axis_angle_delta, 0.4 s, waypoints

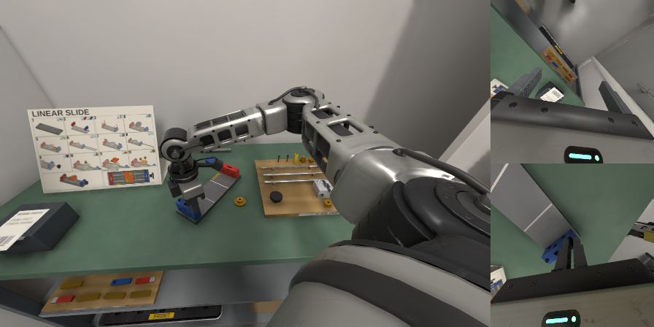R 437 -165 62, 0 0 -100, -99 16 0, 7. L 420 262 301, 0 0 -100, 0 100 0, 110. Base. Head -43 36. Camera 104 -60 448, 59 -55 -59, -68 -73 0

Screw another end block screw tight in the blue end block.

right rotation: 0.28 -0.04 0.96 0.1; gripper: 2.2
left position: 0.0 0.0 0.0
base: 0.0 0.0 0.0
